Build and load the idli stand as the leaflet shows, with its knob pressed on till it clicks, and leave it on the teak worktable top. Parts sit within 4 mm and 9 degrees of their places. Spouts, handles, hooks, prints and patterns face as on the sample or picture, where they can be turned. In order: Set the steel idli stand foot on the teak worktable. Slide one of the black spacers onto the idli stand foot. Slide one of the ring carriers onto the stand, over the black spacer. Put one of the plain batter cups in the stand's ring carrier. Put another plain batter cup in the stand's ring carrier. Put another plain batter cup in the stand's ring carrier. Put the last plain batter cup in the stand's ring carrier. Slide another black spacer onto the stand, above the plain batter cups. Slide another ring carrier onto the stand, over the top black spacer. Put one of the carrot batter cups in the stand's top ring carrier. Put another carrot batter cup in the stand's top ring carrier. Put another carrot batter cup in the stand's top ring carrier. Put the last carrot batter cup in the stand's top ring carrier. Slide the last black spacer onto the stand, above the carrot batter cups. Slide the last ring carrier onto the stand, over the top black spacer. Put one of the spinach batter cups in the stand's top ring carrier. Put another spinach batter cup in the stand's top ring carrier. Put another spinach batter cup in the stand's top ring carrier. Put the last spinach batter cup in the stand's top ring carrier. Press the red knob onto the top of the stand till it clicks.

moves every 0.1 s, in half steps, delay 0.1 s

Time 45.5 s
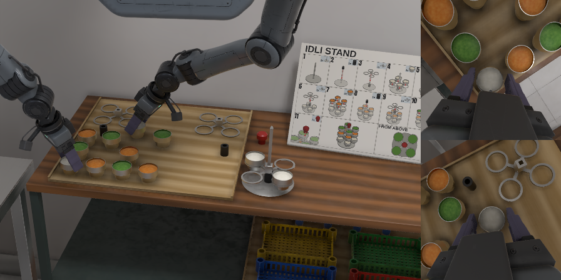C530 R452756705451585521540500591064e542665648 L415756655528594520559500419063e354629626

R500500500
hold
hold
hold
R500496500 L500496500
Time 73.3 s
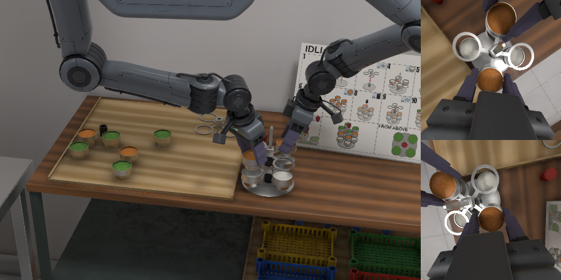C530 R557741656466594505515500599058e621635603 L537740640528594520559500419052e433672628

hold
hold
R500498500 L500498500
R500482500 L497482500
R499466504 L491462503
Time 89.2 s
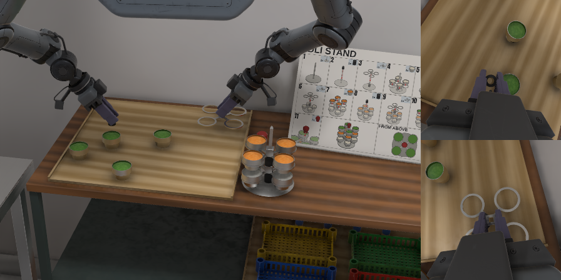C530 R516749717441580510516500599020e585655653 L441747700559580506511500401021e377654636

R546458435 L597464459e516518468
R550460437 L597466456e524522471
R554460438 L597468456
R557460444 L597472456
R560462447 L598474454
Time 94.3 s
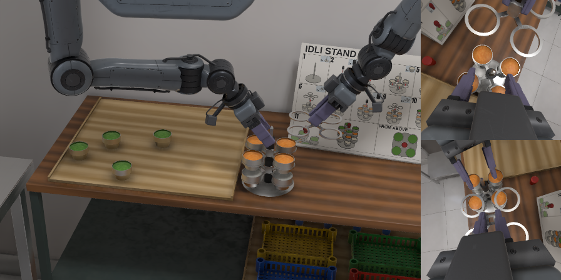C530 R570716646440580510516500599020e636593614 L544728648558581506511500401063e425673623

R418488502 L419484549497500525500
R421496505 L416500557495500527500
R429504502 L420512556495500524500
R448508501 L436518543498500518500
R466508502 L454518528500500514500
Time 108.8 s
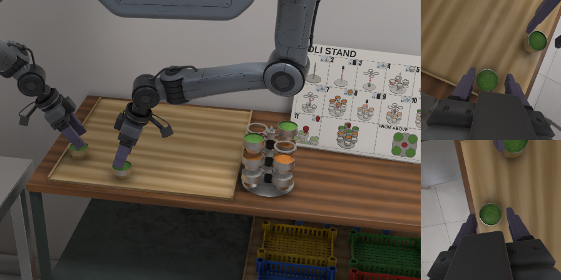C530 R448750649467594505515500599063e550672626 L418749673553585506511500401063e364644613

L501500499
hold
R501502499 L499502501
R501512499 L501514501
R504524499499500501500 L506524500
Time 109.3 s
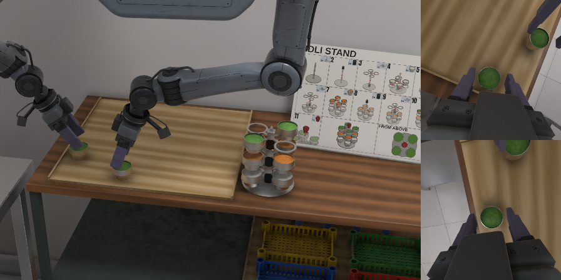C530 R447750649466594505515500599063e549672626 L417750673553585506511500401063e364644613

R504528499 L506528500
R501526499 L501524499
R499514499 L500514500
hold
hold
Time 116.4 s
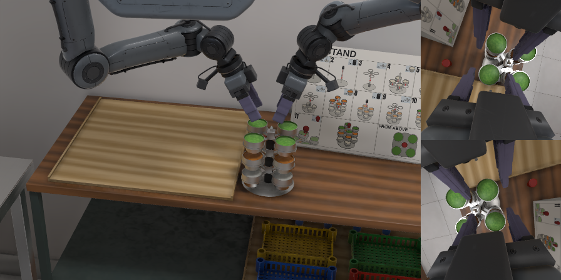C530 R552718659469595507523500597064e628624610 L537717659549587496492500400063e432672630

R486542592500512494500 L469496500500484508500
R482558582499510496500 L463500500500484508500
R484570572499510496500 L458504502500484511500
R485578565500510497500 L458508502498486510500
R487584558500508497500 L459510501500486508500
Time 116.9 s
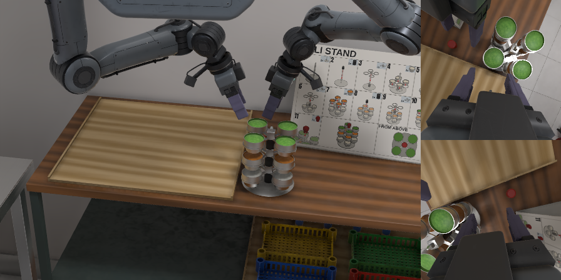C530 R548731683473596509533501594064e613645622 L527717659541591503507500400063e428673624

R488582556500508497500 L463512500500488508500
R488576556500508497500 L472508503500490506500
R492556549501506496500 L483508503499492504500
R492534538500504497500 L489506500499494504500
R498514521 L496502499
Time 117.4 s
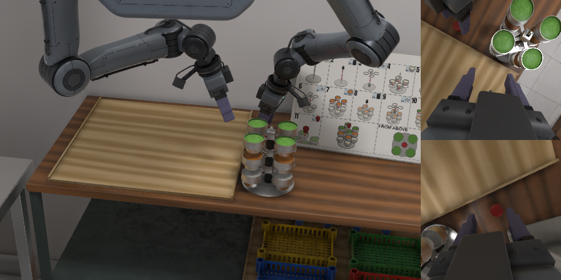C530 R545750697475596510539501592064e599656632 L518719660535594506517500401063e423673621

hold
R501500499
hold
hold
hold
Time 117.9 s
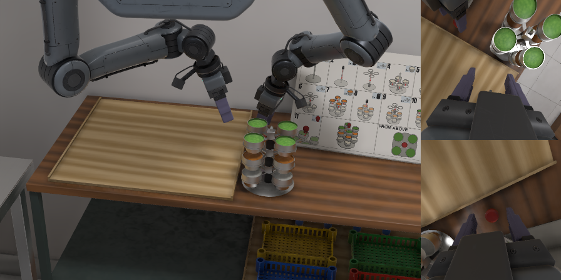C530 R544753701476597510540501592064e596657634 L517719660533594506519500402063e423673621

R500516500501500499481
R500530500
R500536500
R501534501
R500528500
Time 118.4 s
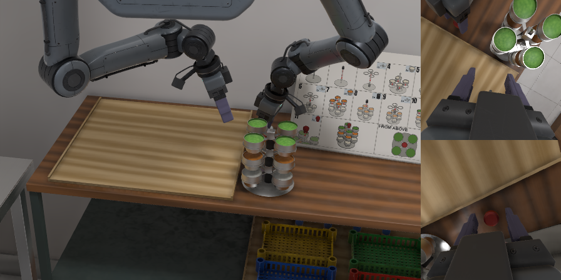C530 R544760701477597510540500592052e594658635 L517719660533594506519500402063e423673621

R500520500
R500512500
hold
hold
hold
R500500500500500500477
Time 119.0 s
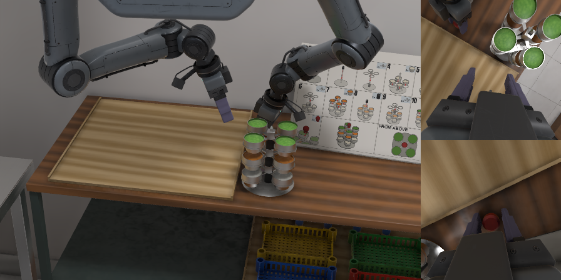C530 R544764701477597511540500592045e592659636 L517719660533594506519500402063e423673621

hold
hold
hold
hold
hold
R501490499
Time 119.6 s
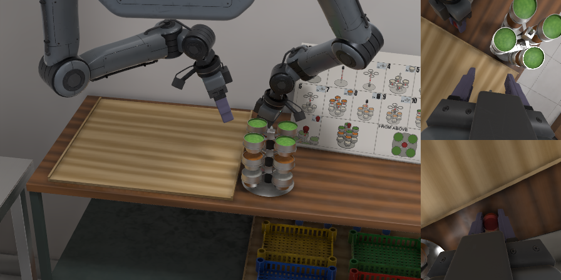C530 R544764701477597511540500592031e592659636 L517719660533594506519500402063e423673621

R501472499
R503448492500498500500
R505428476500494500500
R506416458500490500500
R506416443499488501500
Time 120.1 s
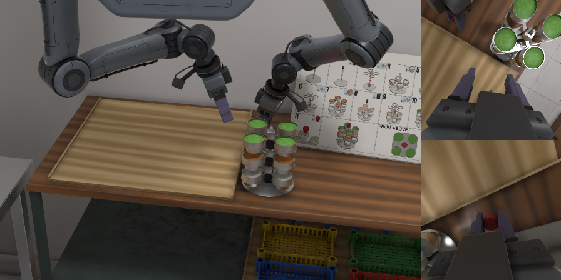C530 R545753699477597511538499592031e598656632 L517719660533594506519500402063e423673621

R506418435499490501500
R506420432499490501500
R505422428500488500500
R504426424500488500500
R501436415499488501500
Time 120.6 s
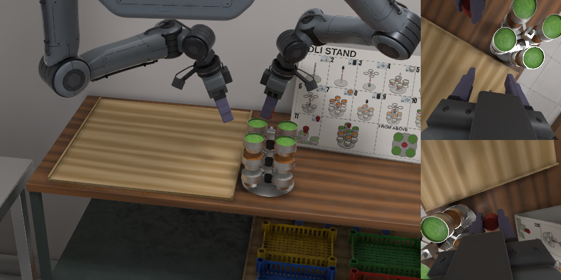C530 R546730681476597509529499596031e613646622 L517719660533594506519500402063e423673621

R500446408499488501500
R497460405499490501500
R495474404499490499500
R495488418500492500500
R496504439499494501500
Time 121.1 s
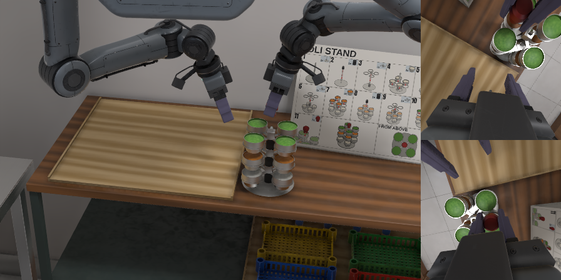C530 R546717657475597505519499598031e624632612 L517719660533594506519500402063e423673621

R500508463
R500504486500498500500
hold
hold
R501508501
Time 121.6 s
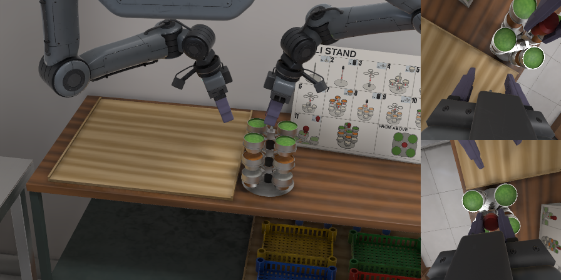C530 R545717648475597504515500599031e626628608 L517719660533594506519500402063e423673621

R501514501
R500514500
R500514500
R500516500
R499516499
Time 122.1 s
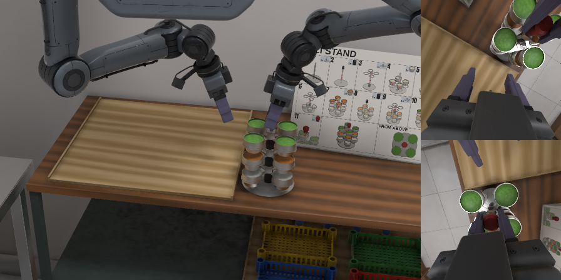C530 R545721648475597504515500599031e625629607 L517719660533594506519500402063e423673621

R499516499
R501516496
R501522496
R500526494
R501530493
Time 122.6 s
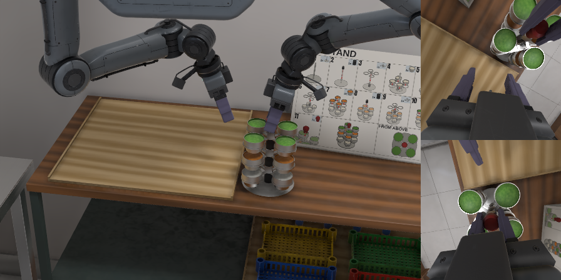C530 R545722648474596505515499599031e625630606 L518719660533594507519500402063e423673621

R501530493
R503530492
hold
hold
R503522494
R501514496
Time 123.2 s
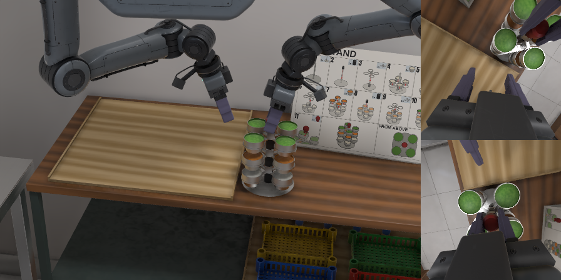C530 R545723648474596505515499599031e625630606 L518719660533594507519500402063e423673621

R501506499
R501498501
R501496501
hold
hold
hold
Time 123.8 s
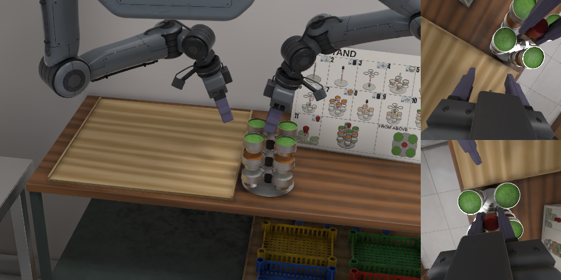C530 R545723648474597505515499599031e625630606 L517719660533594506519500402063e423673621

R501496501499500499540
hold
hold
hold
R501500499
hold
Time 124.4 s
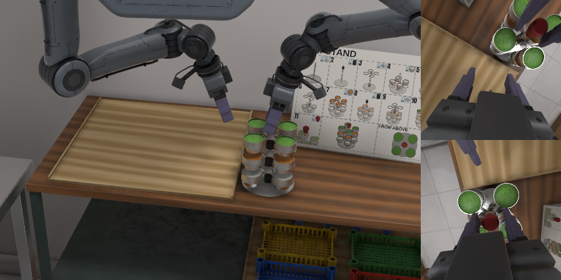C530 R545722648475597504515500599058e624630607 L517719660533594506519500402063e423673621

hold
hold
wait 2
R500492500
R500476500
R501458501
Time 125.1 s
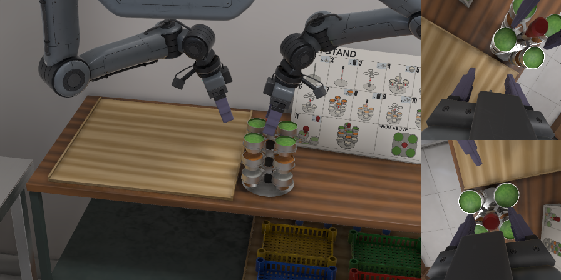C530 R545721648475597504515500599071e625630607 L517719660533594506519500402063e423673621

R504446501
R520446503
R542456509
R563476513
R579494518
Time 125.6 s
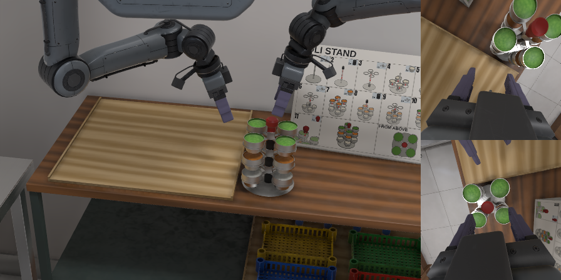C530 R552708649475597504515500599071e630619611 L517719660533594506519500402063e423673621

R586508519
R583516519501500501500
R569520516
R551518512
R531512506
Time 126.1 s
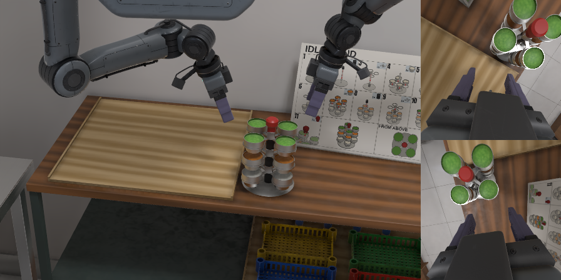C530 R573711654474597504515500599071e636596614 L518719660533594506519500402063e423673621

hold
hold
hold
hold
hold
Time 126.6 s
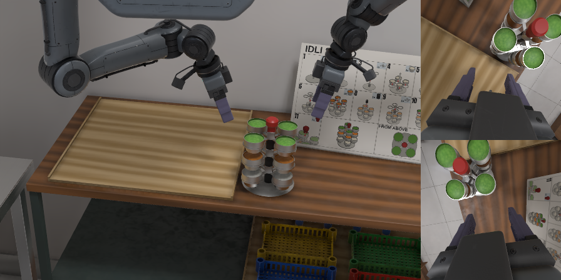C530 R575712654474597504515500599071e636594615 L517719660533594506519500402063e423673621

hold
hold
hold
hold
hold
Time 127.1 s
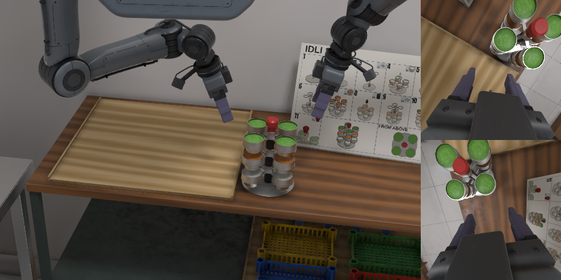C530 R575712654474597504515500599071e636594615 L517719660533594506519500402063e423673621

done
